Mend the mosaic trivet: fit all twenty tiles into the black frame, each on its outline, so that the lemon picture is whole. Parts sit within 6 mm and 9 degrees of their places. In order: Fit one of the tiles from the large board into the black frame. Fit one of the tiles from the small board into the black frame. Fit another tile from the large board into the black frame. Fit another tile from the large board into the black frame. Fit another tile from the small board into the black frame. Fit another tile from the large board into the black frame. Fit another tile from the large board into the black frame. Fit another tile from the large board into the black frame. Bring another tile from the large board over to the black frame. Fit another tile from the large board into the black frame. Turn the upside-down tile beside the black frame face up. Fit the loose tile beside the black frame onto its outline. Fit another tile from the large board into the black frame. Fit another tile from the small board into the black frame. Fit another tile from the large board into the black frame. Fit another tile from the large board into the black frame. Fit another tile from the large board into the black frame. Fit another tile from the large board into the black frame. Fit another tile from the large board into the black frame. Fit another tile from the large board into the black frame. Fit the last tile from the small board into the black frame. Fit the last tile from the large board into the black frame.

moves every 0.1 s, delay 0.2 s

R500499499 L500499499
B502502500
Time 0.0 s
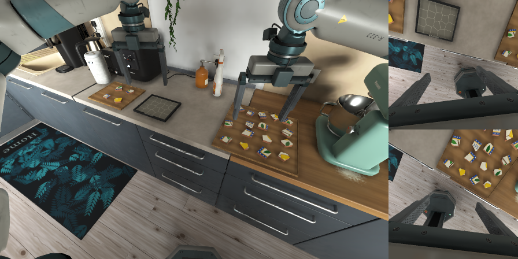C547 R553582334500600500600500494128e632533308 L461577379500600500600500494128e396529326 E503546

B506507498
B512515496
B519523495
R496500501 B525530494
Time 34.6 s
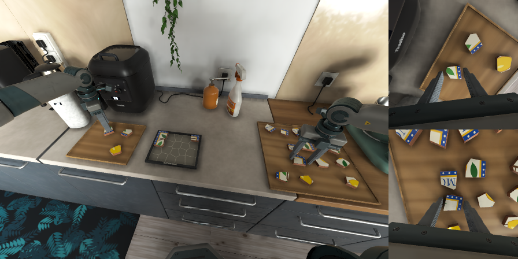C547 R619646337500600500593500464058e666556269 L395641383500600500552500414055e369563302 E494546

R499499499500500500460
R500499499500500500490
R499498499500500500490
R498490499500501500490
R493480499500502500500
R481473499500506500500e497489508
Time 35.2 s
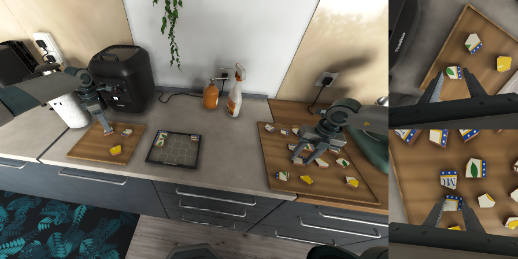C547 R619646337500600500593500464046e666556269 L395641383500600500552500414055e370563302 E494546

R467471499500510500500
R451476499500516500500
R437483499500520500500
R427490499500523500500
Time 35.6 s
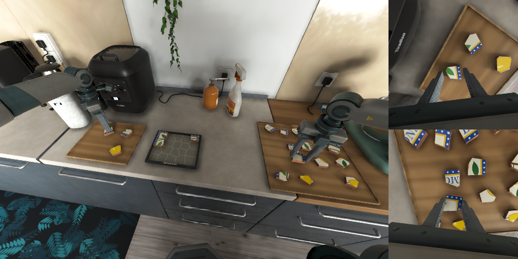C547 R613639338500600500590500457046e664553274 L395641383500600500552500414055e369564302 E494546

R422495499500525500500e467484563
R419498499500526501500e461484566
R418498499500527501500e454485568
R418498499500527501500e447489568
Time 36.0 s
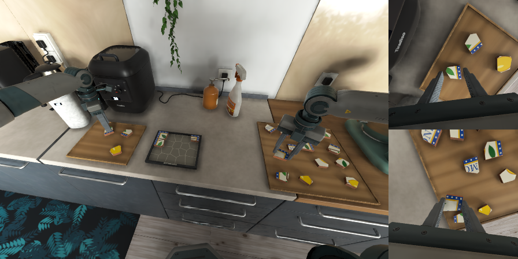C547 R589635338501600500576499435046e655548293 L395641383500600500552500414055e370564302 E494546

R418499499500527501500e442491566
R418500498500527501500e438493562
R419499499500527501500e432494558
R419499499500527501500
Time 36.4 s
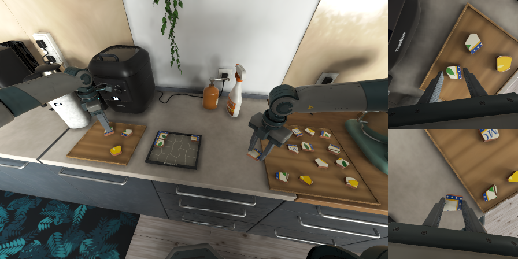C547 R563636338501600500553499415046e637544315 L395641383500600500552500414055e370564302 E494546

R419499499501526501500
R419500498501526501500
R420502498501526501500e423503537
R424506499500525501500e425506531
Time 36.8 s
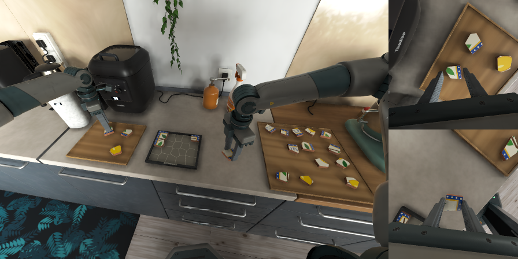C547 R536635338501600500525500403046e613543331 L395641383500600500552500414055e370563301 E494546

R431509499500523501500e430507524
R443511499500519501500e442512518
R455512499501515501500e454511512
R470509499501510501500e468509507
